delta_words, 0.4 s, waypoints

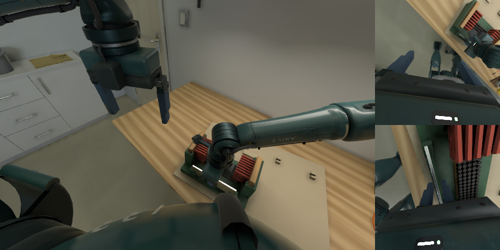R 85 455 209, -1 100 1, 54 0 84, 22. L -104 185 229, 0 100 0, 97 0 -25, 110. Base. Camera 1322, 0 70 72, 100 0 0

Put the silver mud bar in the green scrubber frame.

R right 6 up 44 near 5 tipright 1 L right 0 B500500500
